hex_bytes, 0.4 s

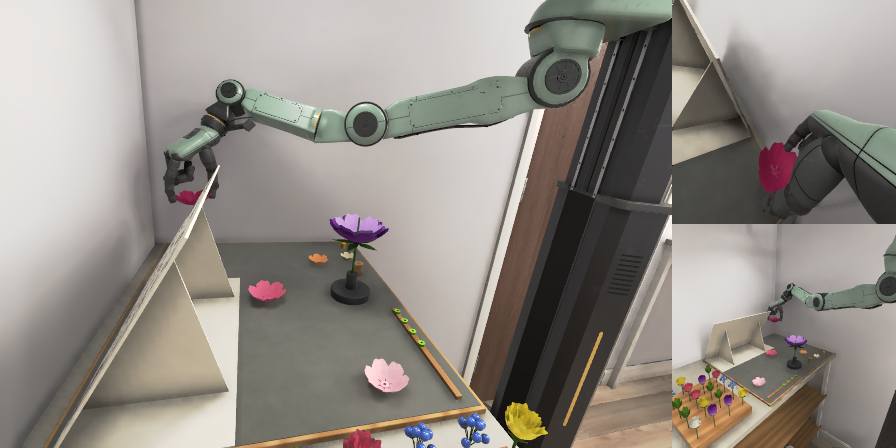R -335 208 784, 1 100 0, -71 1 -70, 50, tips 20 8 149, 20 102 150, 8 52 83, -13 50 74. Base. Camera 391, 3 31 95, 100 -9 0

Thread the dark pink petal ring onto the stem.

7FE7FE66F800800800B19800800800800800800800800800800800800800800800
